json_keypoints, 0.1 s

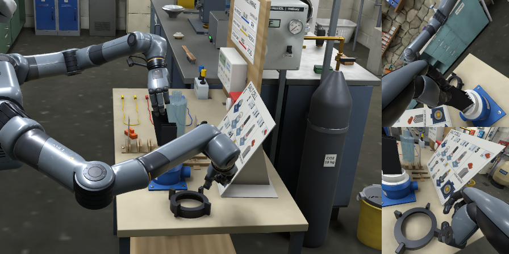R 641 -276 961, -21 30 -93, 82 57 0, 7, tips 17 30 107, 25 62 109, 6 44 75, -13 40 67. L 563 -2 1097, 17 -12 -98, 30 95 -6, 0, tips 16 -41 123, 24 -54 125, 6 -53 124, -13 -42 57. Camera 25 -1535 1744, 36 84 -39, 93 -37 6
{"right": {"points": [666.3, -311.9, 1072.5, 629.5, -283.6, 961.0, 651.7, -268.2, 960.9], "thumb": [16.8, 29.5, 107.3], "index": [25.4, 62.5, 108.6], "middle": [5.6, 43.6, 74.7], "ring": [-13.1, 40.2, 66.5]}, "left": {"points": [542.4, 12.2, 1214.8, 565.7, 7.7, 1096.7, 559.7, -11.4, 1097.9], "thumb": [16.5, -40.8, 122.8], "index": [24.1, -53.6, 124.6], "middle": [5.6, -53.3, 124.0], "ring": [-13.5, -42.2, 56.9]}}

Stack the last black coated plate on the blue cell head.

{"right": {"points": [665.5, -311.3, 1073.2, 628.9, -282.9, 961.7, 651.0, -267.6, 961.6], "thumb": [16.8, 29.0, 107.4], "index": [25.4, 62.6, 108.6], "middle": [5.6, 43.6, 74.9], "ring": [-13.3, 40.2, 65.7]}, "left": {"points": [549.5, 9.8, 1209.5, 573.5, 5.3, 1091.6, 567.5, -13.9, 1092.8], "thumb": [18.5, -57.0, 116.2], "index": [23.1, -43.6, 120.6], "middle": [5.6, -45.2, 120.0], "ring": [-13.3, -41.4, 57.4]}}
